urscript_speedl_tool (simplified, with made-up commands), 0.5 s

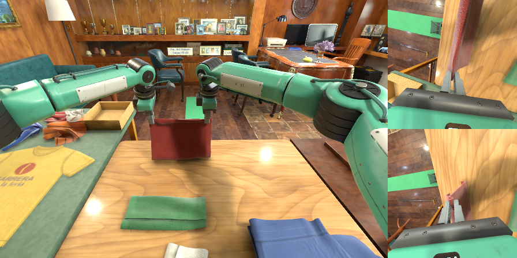R 54 351 634, 0 98 22, 3 22 -98, 10. L -169 349 623, 0 97 25, 4 25 -97, 8. Base. Head 0 32. Camera 1326, 0 53 85, 100 0 0

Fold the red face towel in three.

right: speedl(in_tool([-0.002, 0.027, 0.037, -0.23, -0.01, -0.01]), a=5)
right: rq_move(237)
left: speedl(in_tool([0.000, 0.028, 0.035, -0.42, -0.01, 0.01]), a=5)
left: rq_move(239)
set_base([0.000, 0.000, 0.000])
set_head([0.00, 0.00])
